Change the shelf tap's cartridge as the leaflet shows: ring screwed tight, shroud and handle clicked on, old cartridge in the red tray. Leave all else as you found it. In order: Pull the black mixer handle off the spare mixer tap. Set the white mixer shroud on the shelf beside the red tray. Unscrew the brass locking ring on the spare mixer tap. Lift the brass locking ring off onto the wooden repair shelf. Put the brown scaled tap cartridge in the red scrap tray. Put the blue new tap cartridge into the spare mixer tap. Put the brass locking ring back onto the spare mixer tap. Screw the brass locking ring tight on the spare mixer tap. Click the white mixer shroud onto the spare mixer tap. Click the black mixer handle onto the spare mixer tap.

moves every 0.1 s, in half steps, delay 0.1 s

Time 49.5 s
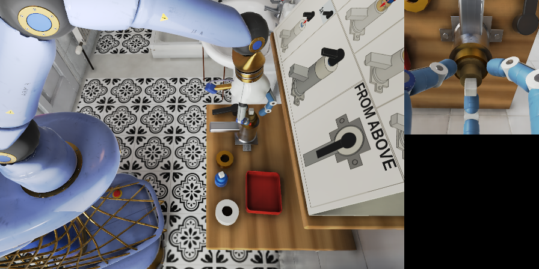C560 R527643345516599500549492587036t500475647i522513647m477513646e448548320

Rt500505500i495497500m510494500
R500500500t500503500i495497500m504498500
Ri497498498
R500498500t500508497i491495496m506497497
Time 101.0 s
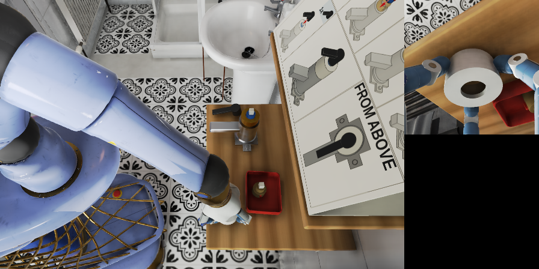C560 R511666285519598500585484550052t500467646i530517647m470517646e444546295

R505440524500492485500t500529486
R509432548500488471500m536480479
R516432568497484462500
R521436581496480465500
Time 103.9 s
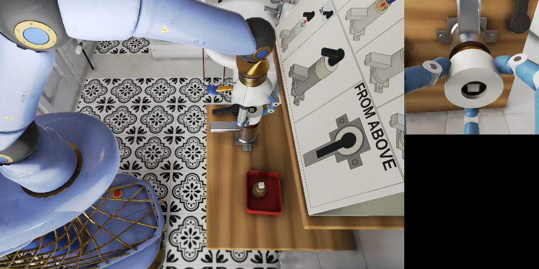C560 R527642344512599508549487586051t500468645i530517646m471517646e449548315

R500510500
R498510499
R498510499
R500510500
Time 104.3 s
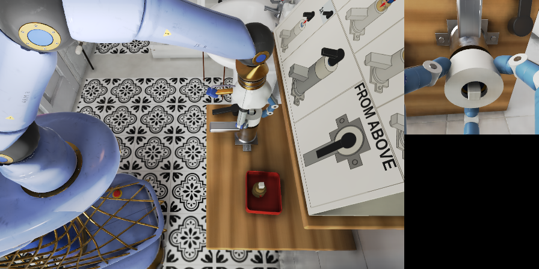C560 R527645344512599508549487586051t500468645i530517646m471517646e449548315

R500510500
R500510500
R500510500t500528487i463477476m537480479
R500512500
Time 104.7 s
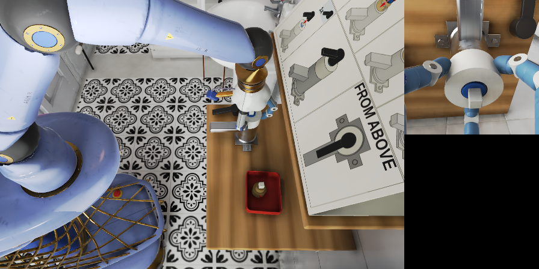C560 R527647344512599508549487586051t500468645i530517646m471517646e450549316

R500514500
R500518500
R500522500
R500524500i463479478m536479478
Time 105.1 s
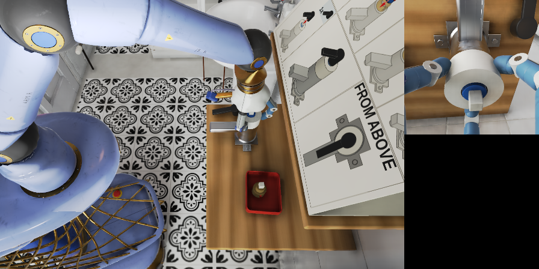C560 R527647344513599508549486586051t500468645i530517646m471517645e450549316

R500524500
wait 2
R499512502
R499502502
R500498500
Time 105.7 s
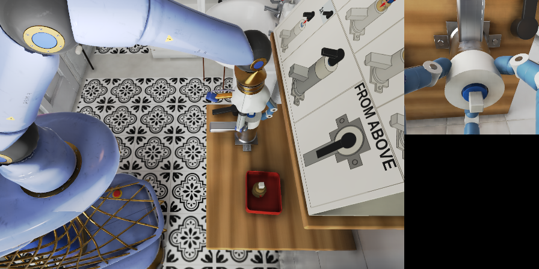C560 R527648344513599508549486586051t500468645i530518645m471517645e451549316

R500494500
hold
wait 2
R500494500
R500492500
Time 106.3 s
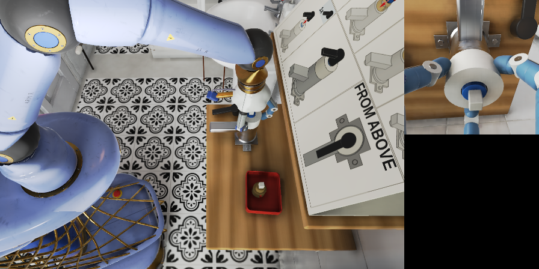C560 R527647344512599508549487586051t500468645i530517646m471517645e450549316

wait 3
R498494499t500515495i479489492m520489492
R498496499t500501500i499500500m501500500
R498500499t500499500i501500500m499500500
R498502499t500499500i501501500m499500500
Rt500499500i501501500m499500500
Rt500498500i501501500m499501500
Rt500490500i507504500m492505500
Ri507504500m490506500
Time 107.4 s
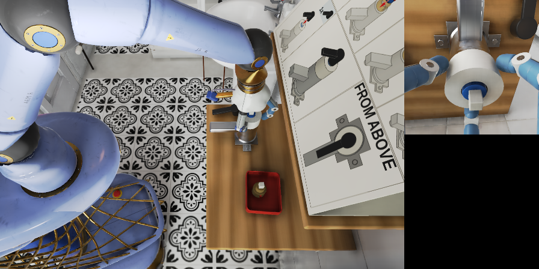C560 R527647344513599508549487586058t500464646i533519646m468519646e450549316

Rm493504500
Rt500497501m497501501
R500494500t500500501i500500501m501499501
R497474501499500497500i499500500
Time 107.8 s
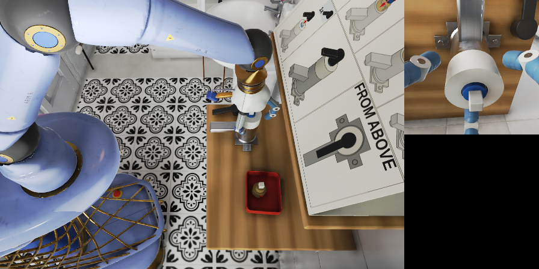C560 R527647344512599508549487586075t500455646i539522646m460523646e450549316

R489452506500500491500
R456442515499500473500
R431452528498502455500
R431498546494502454500
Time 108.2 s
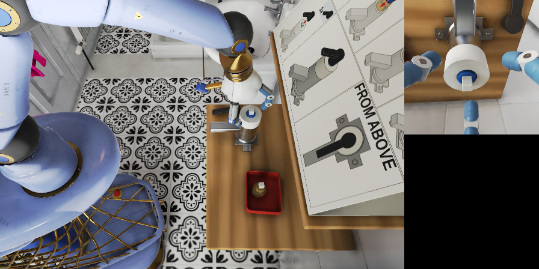C560 R521637346527596508547480586073t500456647i538522646m461522647e441542316

R450546559493502462500
R487574569
R516582568497500497500
R528574550497500503500
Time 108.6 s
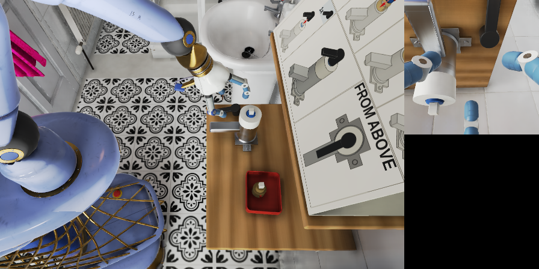C560 R514647359547588505542473586073t500456647i538522646m461522647e429537326

R521556531
R511530514
R505510504
hold
